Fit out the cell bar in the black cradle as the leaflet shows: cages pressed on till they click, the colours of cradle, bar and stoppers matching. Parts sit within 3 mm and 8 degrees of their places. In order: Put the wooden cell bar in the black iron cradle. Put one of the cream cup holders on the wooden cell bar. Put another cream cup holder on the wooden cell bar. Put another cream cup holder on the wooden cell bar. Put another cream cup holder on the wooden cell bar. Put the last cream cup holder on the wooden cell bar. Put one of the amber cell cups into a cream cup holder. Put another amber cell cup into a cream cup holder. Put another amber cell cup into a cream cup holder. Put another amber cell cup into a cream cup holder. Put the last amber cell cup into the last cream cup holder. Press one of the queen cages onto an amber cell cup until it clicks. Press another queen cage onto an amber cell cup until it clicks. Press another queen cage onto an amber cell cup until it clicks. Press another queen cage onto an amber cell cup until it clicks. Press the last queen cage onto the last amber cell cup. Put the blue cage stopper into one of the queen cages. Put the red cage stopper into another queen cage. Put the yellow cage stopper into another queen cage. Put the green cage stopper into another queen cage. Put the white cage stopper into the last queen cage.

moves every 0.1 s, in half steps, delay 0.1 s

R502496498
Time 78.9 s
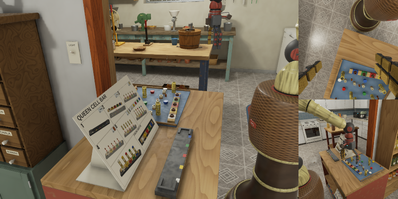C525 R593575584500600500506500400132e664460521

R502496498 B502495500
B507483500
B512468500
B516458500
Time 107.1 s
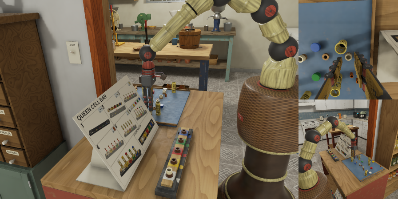C525 R499635517501600500470500405033e583502524

R502498502
hold
hold
hold
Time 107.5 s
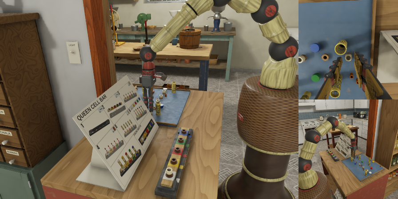C525 R499636517500600500470500405033e583503524

R502512502
R500526502
R502532502500502500500
R500520502500502502481
R500506502500500502500
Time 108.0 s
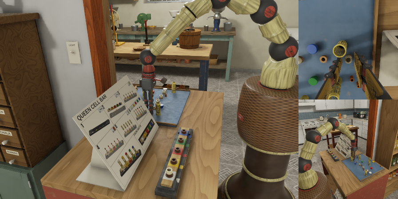C525 R499641517500600500469500405033e581506524

R502498502
hold
hold
hold
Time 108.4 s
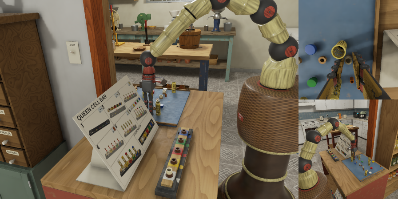C525 R499641517500600500470500405020e581506523

hold
R502498502500500500491
hold
hold
R502494502
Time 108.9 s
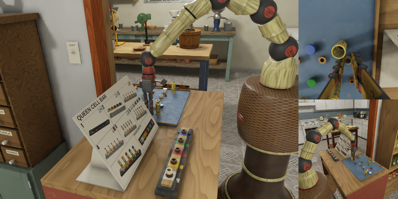C525 R499641517500600500470500405019e581506523

R502478502
R502454502
R500422502
R502402502
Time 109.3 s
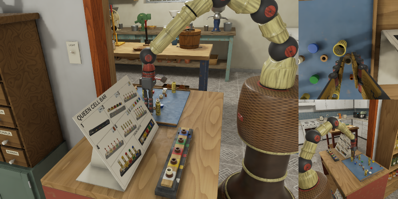C525 R499634517500600500470500405019e584501524

R504404497
R505420491
R506440483
R506450473
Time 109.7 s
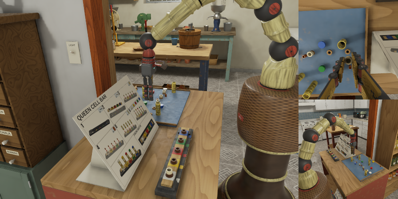C525 R499617514500600500470500405019e590494523

R510458458
R514462445
R516472435
R517478427
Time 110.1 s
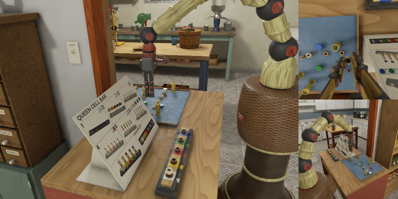C525 R501611504500600501470501405019e593490518

R519488414
R522494406
R525502395
R524506391
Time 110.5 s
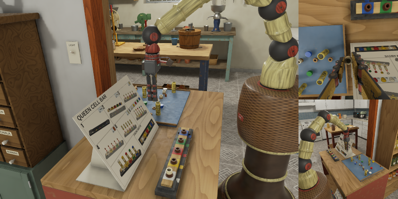C525 R505610485500600501470501405019e595490510

R526508389
R526506389
R526506389
R525506387
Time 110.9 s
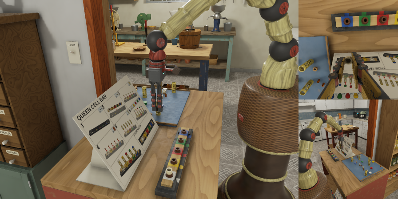C525 R510612463500600501470501405019e596493499

R525506387
R525506387
R526508389
R526508389
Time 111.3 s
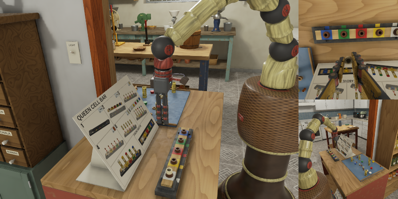C525 R515614439500600501470501405019e596498487

R524510393
R523514399
R519520414
R516526431
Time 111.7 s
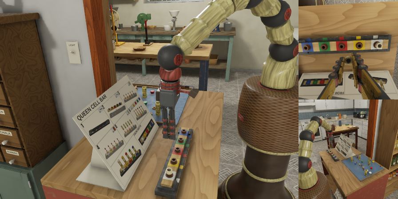C525 R519618419500600501470501405019e596505476

R511532454
R510536474
R505530491
R504520499
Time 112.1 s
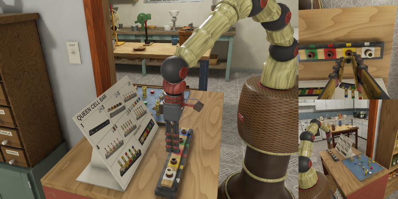C525 R521625411500600501470501405019e595510472

R502508502
hold
hold
R502496502
hold
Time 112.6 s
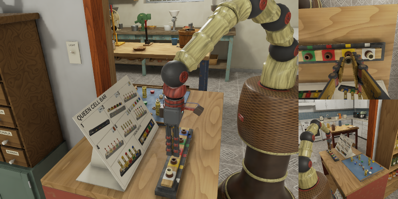C525 R521627411500600500470500405019e595511471

R502500502
R502506502
R503514504
R503516504
R502514502
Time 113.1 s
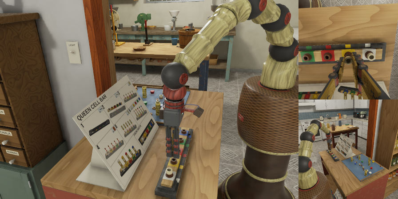C525 R521629411500600500470500405019e594513471

R502510502
R502508502
R503510504
R503508504
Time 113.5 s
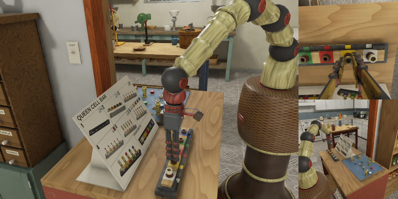C525 R521632411500600500470500405019e594514470

hold
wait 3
R504498501
hold
hold
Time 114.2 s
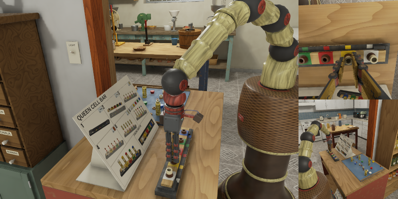C525 R521633411500600500470500405019e594514470

R503500504500498500510
R503500504500498500509
hold
hold
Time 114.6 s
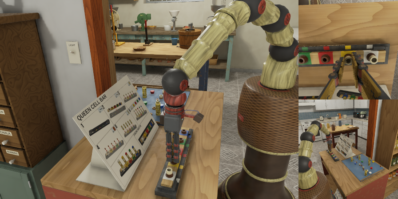C525 R521633411500600500471500404023e594514470

hold
R502498502
hold
R503490504
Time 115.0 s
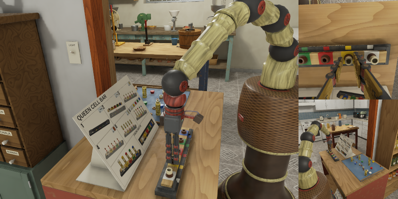C525 R521634411500600500471500404028e594514470

R503476508
R502460516
R500456538
R498466565
